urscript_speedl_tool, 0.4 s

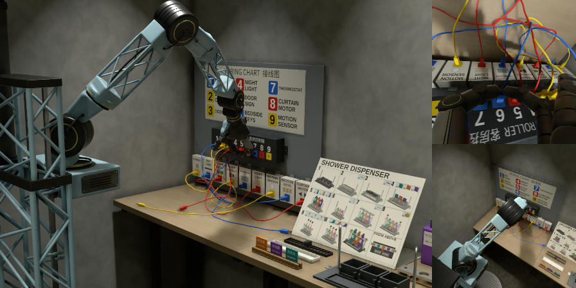R 98 472 2295, 15 88 45, -74 -21 64, 5, tips 0 -20 159, 30 112 167, 0 8 161, -30 111 168. Base. Camera 700, 0 18 98, 100 0 0

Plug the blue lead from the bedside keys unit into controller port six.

speedl(in_tool([-0.007, -0.002, 0.007, 0.00, 0.00, 0.00]), a=5)
rq_move(255)
set_thumb([0.000, 0.003, -0.002])
set_index([0.000, 0.000, 0.000])
set_middle([0.000, -0.006, -0.006])
set_ring([0.000, -0.015, 0.010])
set_base([0.000, 0.000, 0.000])
